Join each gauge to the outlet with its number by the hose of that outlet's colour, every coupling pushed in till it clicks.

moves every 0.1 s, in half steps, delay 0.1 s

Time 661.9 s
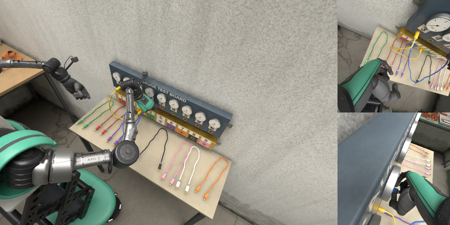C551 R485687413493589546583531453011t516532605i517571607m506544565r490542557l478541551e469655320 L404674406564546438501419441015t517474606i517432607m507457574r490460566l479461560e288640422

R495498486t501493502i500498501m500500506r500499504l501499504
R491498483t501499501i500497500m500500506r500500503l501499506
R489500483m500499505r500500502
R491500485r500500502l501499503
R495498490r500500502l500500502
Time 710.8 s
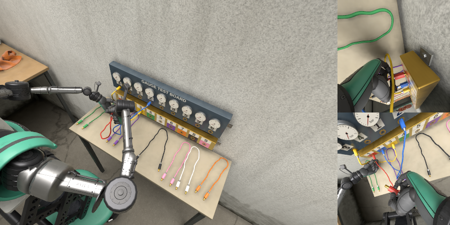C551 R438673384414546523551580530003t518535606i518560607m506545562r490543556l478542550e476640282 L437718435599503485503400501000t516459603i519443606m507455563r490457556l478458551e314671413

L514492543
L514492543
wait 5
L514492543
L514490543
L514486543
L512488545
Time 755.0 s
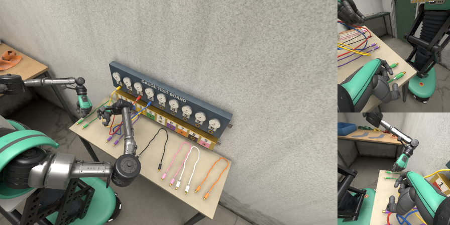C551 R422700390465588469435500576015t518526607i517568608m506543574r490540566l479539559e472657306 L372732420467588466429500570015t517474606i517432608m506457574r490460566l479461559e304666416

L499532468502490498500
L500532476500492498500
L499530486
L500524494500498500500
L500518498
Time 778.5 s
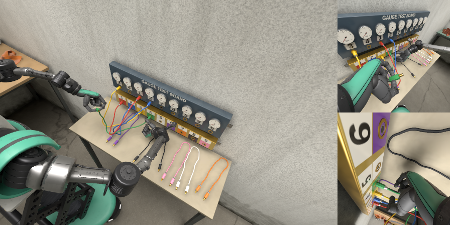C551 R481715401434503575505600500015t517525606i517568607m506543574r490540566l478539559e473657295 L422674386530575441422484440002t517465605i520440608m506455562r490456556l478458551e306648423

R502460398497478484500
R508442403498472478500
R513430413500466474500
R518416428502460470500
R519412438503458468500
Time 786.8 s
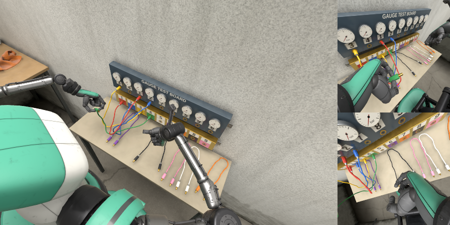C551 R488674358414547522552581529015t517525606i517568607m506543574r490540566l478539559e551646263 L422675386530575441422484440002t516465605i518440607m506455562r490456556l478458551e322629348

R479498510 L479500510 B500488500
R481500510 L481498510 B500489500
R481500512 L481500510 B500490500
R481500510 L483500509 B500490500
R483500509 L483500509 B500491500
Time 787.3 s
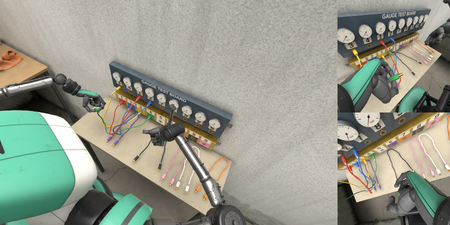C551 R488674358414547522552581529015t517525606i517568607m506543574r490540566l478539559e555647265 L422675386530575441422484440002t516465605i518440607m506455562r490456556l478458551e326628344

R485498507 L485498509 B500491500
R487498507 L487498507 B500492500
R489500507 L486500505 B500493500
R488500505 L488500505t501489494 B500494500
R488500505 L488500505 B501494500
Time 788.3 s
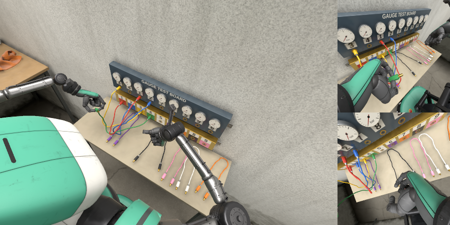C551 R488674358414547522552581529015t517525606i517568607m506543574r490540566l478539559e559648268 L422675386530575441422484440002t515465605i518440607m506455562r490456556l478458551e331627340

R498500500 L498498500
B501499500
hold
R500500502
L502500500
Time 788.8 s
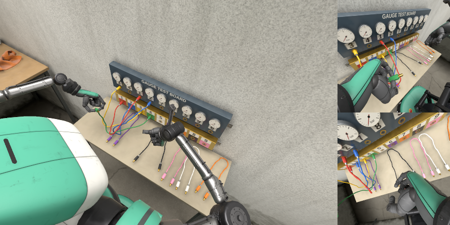C551 R488674358414547522551581529015t517525606i517568607m506543574r490540566l478539559e559648268 L422674386530575441422484440002t515465605i518440607m506455562r490456556l478458551e331627339

hold
hold
hold
hold
hold
hold
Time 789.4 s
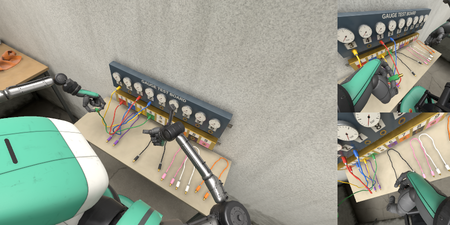C551 R488674358414547522552581529015t517525606i517568607m506543574r490540566l478539559e559648268 L422675386530575441422484440002t515465605i518440607m506455562r490456556l478458551e331627339

L497498506502490502500
L493496515502478504500
L490496521502466506500
L490496525503458508500
L491494531503448510500
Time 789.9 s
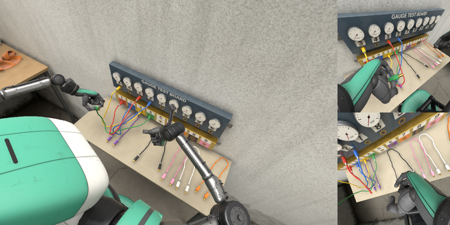C551 R488674358414547522552581529015t517525606i517568607m506543574r490540566l478539559e559648268 L421674390538577450437482424002t515465605i518440607m506455562r490456556l478458551e329624335

L493492535503440510500
L497492534501434512500
L503492532499432512500t502488495i502512494
L510492529497432512500
L516494527497430512500t503486493i503514492
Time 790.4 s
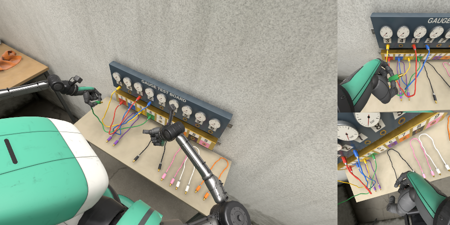C551 R488674358414547522552581529015t517525606i517568607m506543574r490540566l478539559e559648268 L421673399551582475490477403002t515465605i518440608m506455562r490456556l478458551e329619333

L522494524495430510500t504484491i504516490
L528494522493430509500t504481489i504518488
L536496521493428507500t504479487i504520486
L542502519491428507500t505478486i505522484
L548510518491432507500e586584595
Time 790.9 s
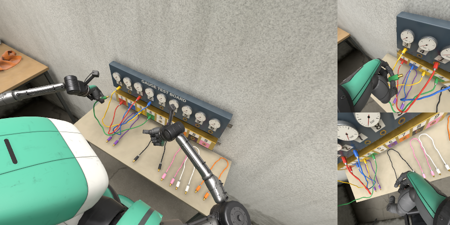C551 R488674358414547522552581529015t517525606i517568607m506543574r490540566l478539559e559648268 L429673406551586502549472417001t514464604i519441607m506455562r490456556l478458551e338634350

L552518518488438505500e599574586
L552528518490446505500i504522485
L548538518490456503500
L538544521494468502500t505480488i504521486
L530546522496478502500t505484491i503517489m500499499r500500499l500499499
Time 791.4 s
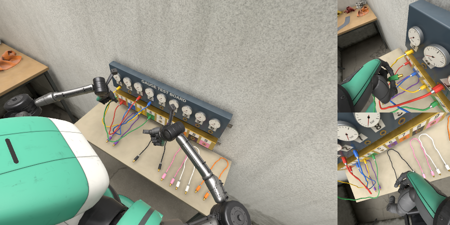C551 R488674358414547522552581529015t517525606i517568607m506543574r490540566l478539559e559648268 L441681412543589516581470450001t514464604i519440607m506455562r490456556l478458551e361649366

L520542518t504488494i502513492r500500498
L511534515500496500500t503491496i501511494r500500499
L505520510
Li502511494m500500501l500501501
hold
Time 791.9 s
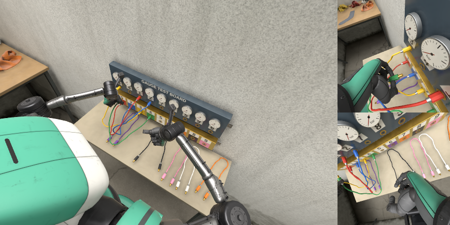C551 R488674358414547522552581529015t517525606i517568607m506543574r490540566l478539559e559648268 L444687415543589517583470453003t515465605i518440608m506454562r490456555l477458550e366653367

L500498498
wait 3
L498498500
hold
L498498500498500500500
hold
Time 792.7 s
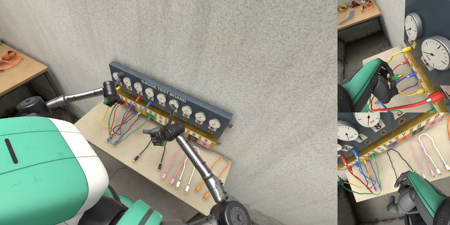C551 R488674358414547522552581529015t517525606i517568607m506543574r490540566l478539559e559649268 L443687415543589517583469453003t515465605i518440608m506454562r490456555l477458550e365652367

hold
hold
L511500515498496502500
L523502532496492502500
L527502540496488504500
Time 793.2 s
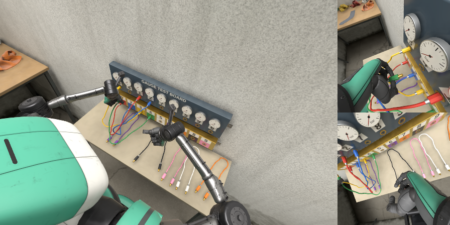C551 R488674358414547522552581529015t517525606i517568607m506543574r490540566l478539559e559648268 L446687418542589516584469456003t515465605i518440608m506454562r490456555l477458550e370653369

L523502536496488504500
L521502532494490504500
L518502529494490502500
L516500525
L512500519
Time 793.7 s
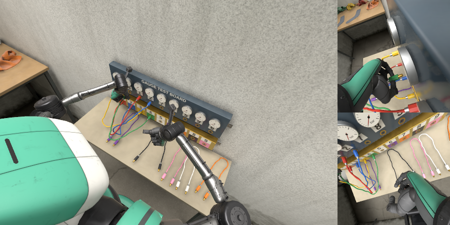C551 R488674358414547522552581529015t517525606i517568607m506543574r490540566l478539559e559648268 L451688426537591516589470464003t515465605i518440608m506454562r490456555l477458550e381654372

L507500513
L505498510
L503498508
L502498506e504492504
L502498504
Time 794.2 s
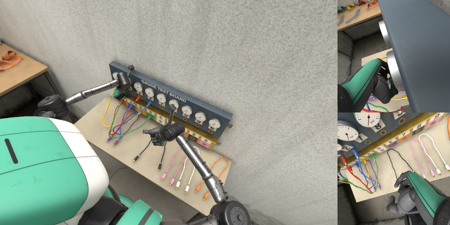C551 R488674358414547522552581529015t517525606i517568607m506543574r490540566l478539559e559648268 L453688429538591516588470464003t515465605i518440608m506454562r490456555l477458550e384653373

L502498504
hold
hold
hold
L502500504
L502500506
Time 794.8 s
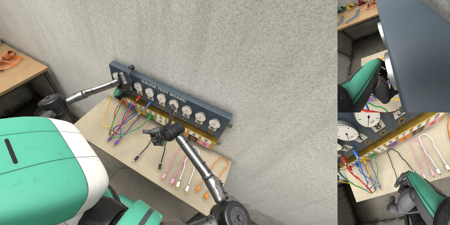C551 R488674358414547522552581529015t517525606i517568607m506543574r490540566l478539559e559648268 L453688429538591516588470464003t515465605i518440608m506454562r490456555l477458550e384652373

hold
Lt504487494i503513492m500501500r500500501l501500500
Lt504485493i503515491
Lt505483491i503517489
Lt505481490i501519487
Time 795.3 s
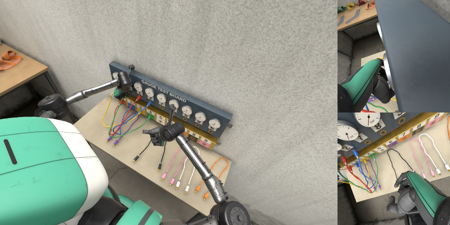C551 R488674358414547522552581529015t517525606i517568607m506543574r490540566l478539559e559648268 L453688430538591516589470465001t514464604i520440608m506455562r490456556l478458551e384652373

L504498502500500502500t506479488i504521485
Lt506478487i505522484
hold
L498498494
L495498486
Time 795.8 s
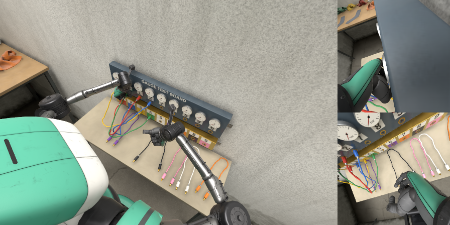C551 R488674358414547522552581529015t517525606i517568607m506543574r490540566l478539559e559648268 L453688430537591517589471465001t514463604i518440607m506455562r490456556l478458551e384652373

L490500477t506480488i505521486
L484500471t506484491i504517489m500499499r500500499
L481498469t505488494i503513492r500499498l500499499
L484498473t504491496i502511494
L491500483r499500500
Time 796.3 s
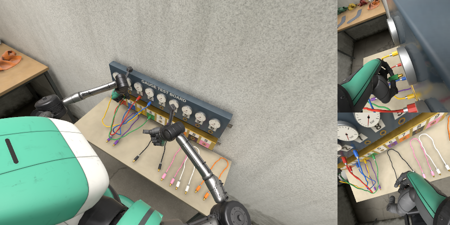C551 R488674358414547522552581529015t517525606i517568607m506543574r490540566l478539559e559648268 L450688424537591517589471464002t516464605i521440608m506454561r490456555l478458550e379653371

Lm500501501r500501501l501501501
hold
hold
hold
hold
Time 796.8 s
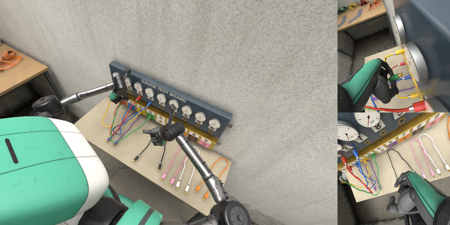C551 R488674358414547522552581529015t517525606i517568607m506543574r490540566l478539559e559648268 L449688422537592516589471464002t516465605i518440608m506455562r490457556l478458551e378654371

hold
hold
L505498512498512502500
L510498525496524502500
L512498527498520502500
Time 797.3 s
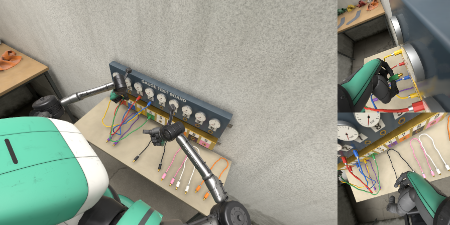C551 R488674358414547522552581529015t517525606i517568607m506543574r490540566l478539559e559648268 L450688425537592512586471458002t517465605i518440608m506455562r490457556l478458551e379653372

L512500521
L509500513t501489496
L505498510
L502498506
L502498506
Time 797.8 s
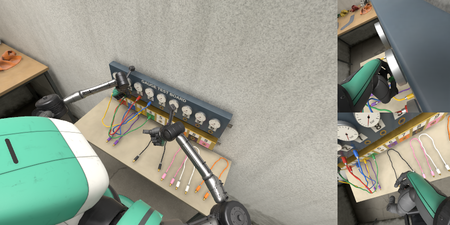C551 R488674358414547522552581529015t517525606i517568607m506543574r490540566l478539559e559648268 L452688428537592511584471455002t515465605i518440608m506455562r490457556l478458551e382652372

L502500506
L502500504
L502500502
hold
hold
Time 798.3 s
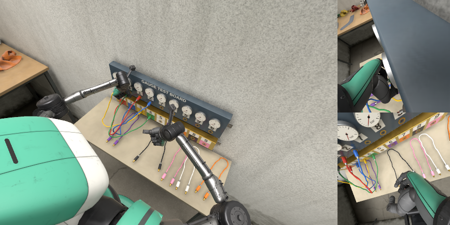C551 R488674358414547522552581529015t517525606i517568607m506543574r490540566l478539559e559648268 L452688429537592511585471455002t515465605i518440608m506455562r490457556l478458551e382652372

L502498502
L504500504
hold
Lt503487493i503513492
L502498502t504485491i504515490
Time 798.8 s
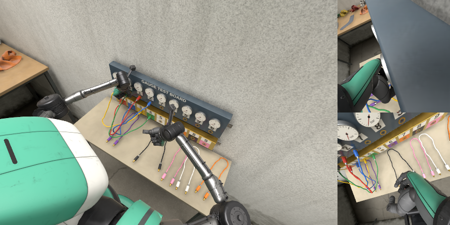C551 R488674358414547522552581529015t517525606i517568607m506543574r490540566l478539559e559648268 L452688430537592511585471455002t515464605i520440608m506455562r490457556l478458551e383652373

Lt504483490i503518488
Lt504481489i504519487
Lt505479487i505521485
Lt505478487i505522484
hold
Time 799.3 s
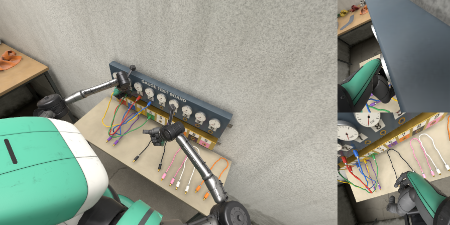C551 R488674358414547522552581529015t517525606i517568607m506543574r490540566l478539559e559648268 L453688430537592511585471455001t516464604i518440607m506455562r490457556l478458551e383652373

hold
L502498506
L505498508
hold
hold
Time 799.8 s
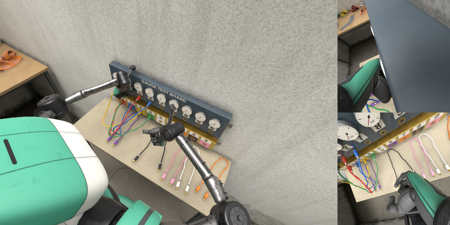C551 R488673358414547522552581529015t517525606i517568607m506543574r490540566l478539559e559648268 L453688430537592511585471455001t515463604i518440607m506455562r490457556l478458551e383652373

hold
L507496509t506475484i506525480
L507492513t507472480i507528476
L509490515t508472479
L513492517i508529475
L516494519
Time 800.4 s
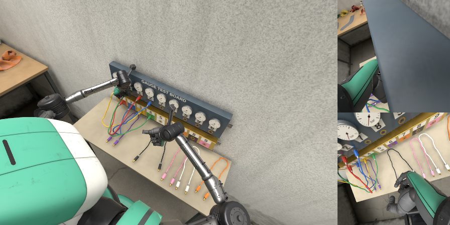C551 R488673357414547522552581529015t517525606i517568607m506543574r490540566l478539559e559648268 L453687431537592511585471455000t513461603i518439607m506455562r490457556l478458551e385652373

L516492521t510473479i508530476
L516494523
L518494525
L520494528e519486506
L520494528
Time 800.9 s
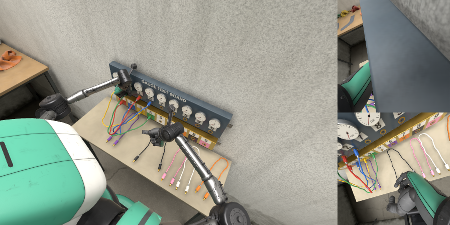C551 R487673357415547522552580529015t517525606i517568607m506543574r490540566l478539559e559649268 L454687433537592511585471456000t511460603i518438607m506455562r490457556l478458551e387651373

L518494523
hold
L514494519
hold
hold
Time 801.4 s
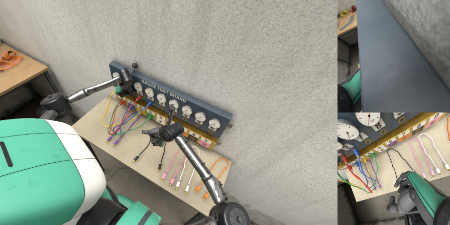C551 R487673357415547522552580529015t517525606i517568607m506543574r490540566l478539559e559649268 L455687434537592512585471456000t510460603i518438607m506455562r490457556l478458551e388651374

L514496519
L514500519
L512502519
L512504519
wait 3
L514502519
L516500519
L515498517
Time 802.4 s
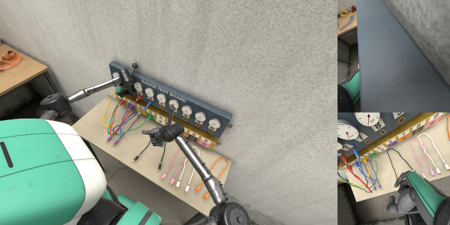C551 R487673357415547522552580529015t517525606i517568607m506543574r490540566l478539559e559649268 L455687434537592512585472456000t510460602i518438607m506455562r490457556l478458551e388651374

L517498517
hold
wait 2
L513498513
L509500509
L504500506
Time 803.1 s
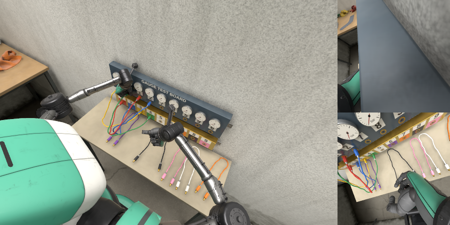C551 R487673357415547522552580529015t517525606i517568607m506543574r490540566l478539559e559649268 L455687433537592512585471456000t510460602i518437607m506455562r490457556l478458551e387651374

L504500502
L506500502
L510498501
L508496503
L506494505
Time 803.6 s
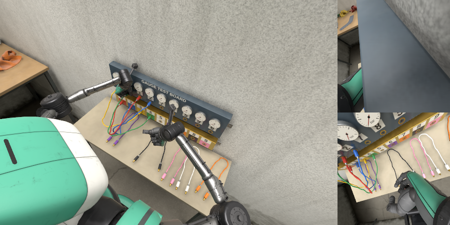C551 R488674358414547522552581529015t517525606i517568607m506543574r490540566l478539559e559649268 L455687433537592511585471455000t512460603i518437607m506455562r490457556l478458551e387651374

L502496506
L501496508
L499500508
L499502508
L500504506
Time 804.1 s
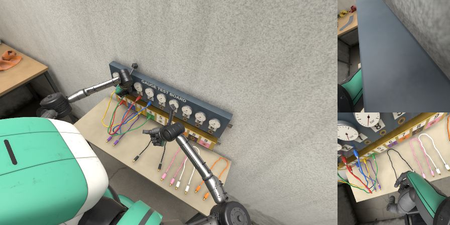C551 R488673357414547522552581529015t517525606i517568607m506543574r490540566l478539559e559649268 L455687433537592511584471455000t512460603i518437607m506455562r490457556l478458551e386651373

L502506506
L506506503
L506504503t509475481i507531477
L504502504
L502500506
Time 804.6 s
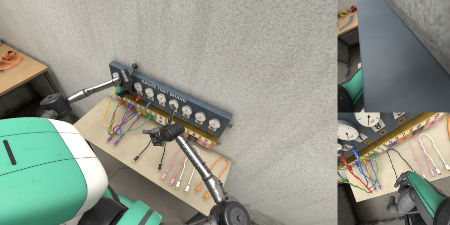C551 R488674358414547522552581529015t517525606i517568607m506543574r490540566l478539559e559649268 L455687433537592512585471455000t512460602i518437607m506455562r490457556l478458551e387651373

hold
hold
L506498502
L508498497
L510498497
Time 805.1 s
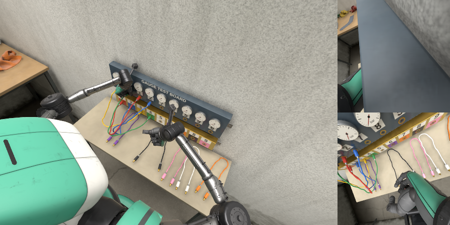C551 R488674358414547522552581529015t517525606i517568607m506543574r490540566l478539559e559649268 L455687433537592511585471455000t512460603i518437607m506455562r490457556l478458551e387651374

hold
L508496497
hold
hold
L504498500
L500500502
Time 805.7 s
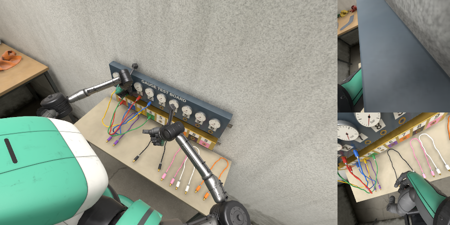C551 R488674358414547522552581529015t517525606i517568607m506543574r490540566l478539559e559649268 L455687433537592511585471455000t512459603i518437607m506455562r490457556l478458551e387651373

L496502504
L493502507
hold
L495502506
hold
